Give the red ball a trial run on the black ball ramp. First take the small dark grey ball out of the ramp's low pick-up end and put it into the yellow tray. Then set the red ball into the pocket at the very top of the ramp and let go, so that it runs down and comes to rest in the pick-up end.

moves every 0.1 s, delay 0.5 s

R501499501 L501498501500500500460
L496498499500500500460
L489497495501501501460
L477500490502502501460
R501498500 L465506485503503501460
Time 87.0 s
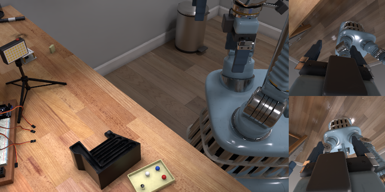C543 R543615473500600500504500600094e594598518 L558615406500600500504500600094e621598433

L456513482503504502472
L454516481503504502500
L452518482503504502500
L452519483502504502500
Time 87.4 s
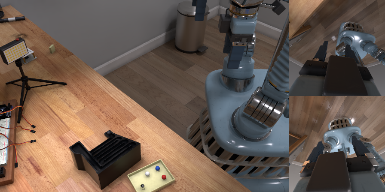C543 R543615474500600500504500600094e594598519 L555614405499600501505499600051e619597431

L452520485501504502500
L452520486500504503500
L451521487500504502500
L450521489499504502500
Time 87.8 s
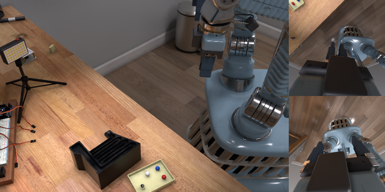C543 R543615473500600500504500600094e594598518 L536620397499600506511495599016e607597417

L450522491498504502500
L451522493497504501500
L451524494497504501500e448530495
L450525495496505501500
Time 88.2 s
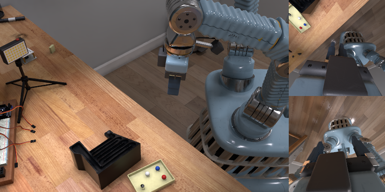C543 R543615473500600500504500600094e594598519 L512631390497600508518493598016e586606392

L453525496495504501500
L457525498495504500500
L466522498496503500500
L478517500497502501500
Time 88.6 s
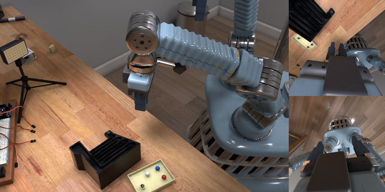C543 R543615473500600500504500600094e595598519 L491641386497600505524496597016e564618386

L489509500497501501500
L497502500
hold
hold
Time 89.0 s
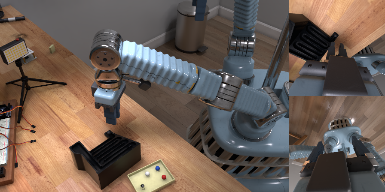C543 R543615473500600500504500600094e595598519 L474651385498600501529500596016e549627391

L501498501
hold
L501500501
L501505501
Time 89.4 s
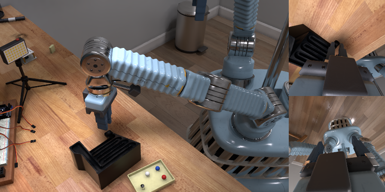C543 R543615473500600500504500600094e595598519 L470655384497600498530502595016e543631394

L500511501
L500513501
L501512501
L501509501
L501506501
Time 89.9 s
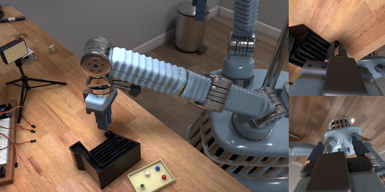C543 R543615473500600500504500600094e594598518 L470656384497600498530503595016e543631394

hold
hold
L501500500500500500496
hold
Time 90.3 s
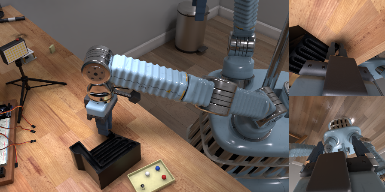C543 R543615473500600500504500600094e594598518 L470662384497600498530503595016e546631389

L501500500500500500497
hold
L501500501500500500497
hold
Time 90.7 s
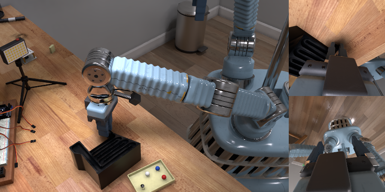C543 R543615473500600500504500600094e595598519 L470663384497600498530503595014e547631388

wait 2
L502491499500499500500
L504481496500497501500
L511472488500493504500
L518468478500488507500
L524466470500484508500e530483485
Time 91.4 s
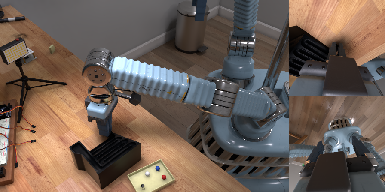C543 R543615473500600500504500600094e594598518 L470663384497600498530503595010e547631388

L527468467500483508500e532484485
L529471464499483508500e535484487
L530474463499483508500
L531480462500483508500
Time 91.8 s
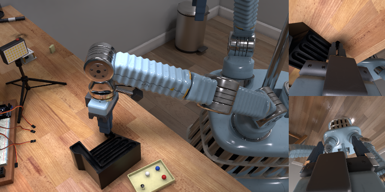C543 R543615473500600500504500600094e594598518 L472657382494600498525503597010e549629389

L531488461500484508500
L530502462499484508500
L527516466499483508500
L521530475500483508500
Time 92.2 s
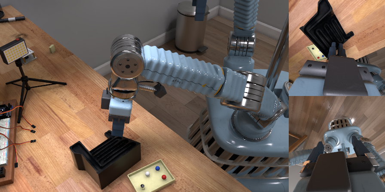C543 R543615473500600500504500600094e594598519 L484642365482598494497505600010e567619382

L513536485500485507500
L507531493500489505500
L503521498500493504500
R501499501 L501510500
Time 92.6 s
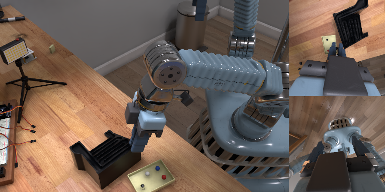C543 R543615473500600500504500600094e594598518 L495640351473596489475504597010e581614381

hold
hold
hold
hold
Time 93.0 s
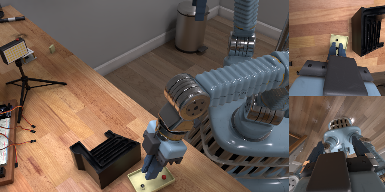C543 R543615473500600500504500600094e594598518 L501654343467593482454501589010e592607388

hold
L501496502
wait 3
L500502500
L499507500
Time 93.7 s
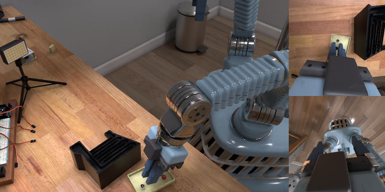C543 R543615473500600500504500600094e594598519 L501657342466592482452500588010e593606389

L499509500
L500507500
L501505500
L501504501
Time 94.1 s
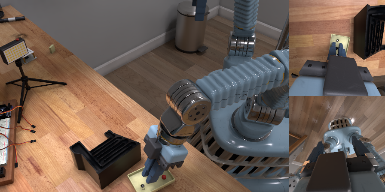C543 R543615473500600500504500600094e594598519 L501657343466592482452500588010e593606389

hold
L501499501
hold
hold
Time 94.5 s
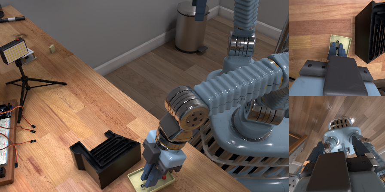C543 R543615473500600500504500600094e594598519 L500661342466592482452500588010e592607388

L501498500500500500504
hold
hold
hold
L501495502500500499500
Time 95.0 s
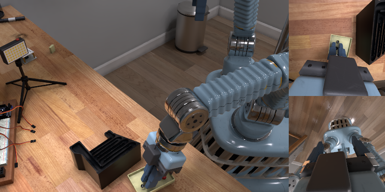C543 R543615473500600500504500600094e594598519 L500662342466592482452500588010e593606388

L502491502501500497500
L505490503504500493500
L509493504506500489500
L512496506507500486500
L513496507508500485500
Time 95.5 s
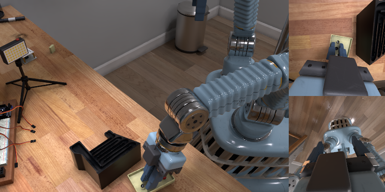C543 R543615473500600500504500600094e594598519 L500662342466592482452500588014e592607388

L512497507508500486500
L512497506508500486500
L510498505506500489500e484515487
hold
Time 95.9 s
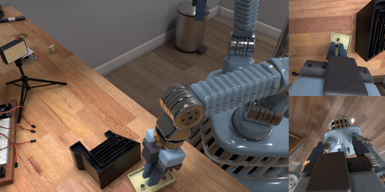C543 R543615473500600500504500600094e594598519 L503659343477597487452500588014e588611382

hold
hold
hold
L501498501
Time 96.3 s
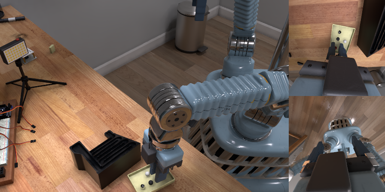C543 R543615473500600500504500600094e594598519 L507658346497600499452500588014e581617376

hold
hold
L501498500
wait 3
L501504501
L501510501
L501510501
L501507501
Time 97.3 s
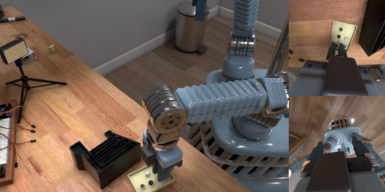C543 R543615473500600500504500600094e594598519 L508658346500600500452500588014e580618376

hold
hold
hold
L501498501500500500496
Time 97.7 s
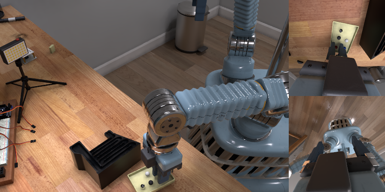C543 R543615473500600500504500600094e594598519 L508662346500600500452500588014e581617376

hold
L501499500500500500497
hold
L501493501500500500497
L500484501499500501500
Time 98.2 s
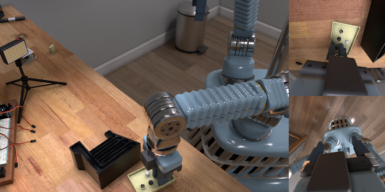C543 R543615473500600500504500600094e594598519 L508663346500600500452500588014e582617376

L496471501498499504500
L490459502497498508500
L479454505495498511500
L467457507494498513500
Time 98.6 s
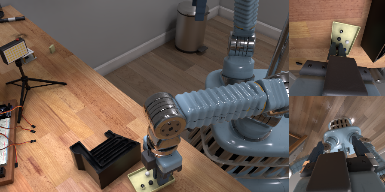C543 R543615473500600500504500600094e594598519 L508663346500600500452500588011e582617376

L456466509494497513500
L448477511495497513500
L445487513495497513500
L446493513494498513500
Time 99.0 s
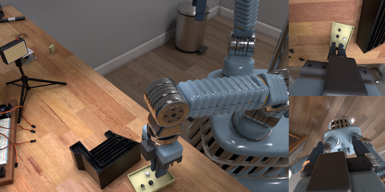C543 R543615473500600500504500600094e595598519 L505650346492600497451499587011e579616378

L452498511494498512500
L456501510495498511500
L462504508496498510500e483511503
L468505507497499508500e487510501
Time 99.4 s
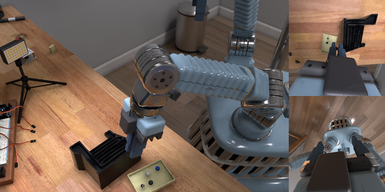C543 R543615473500600500504500600094e595598519 L489638350477597490448496585011e568619381

L474507506497499507500e493506499
L481507505497499506500
L489508503
L496507501499500502500
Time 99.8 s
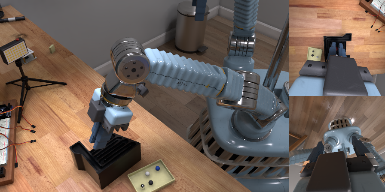C543 R543615473500600500504500600094e595598519 L468638354462591482446494584011e557623386

L500505501500500501500
hold
hold
hold
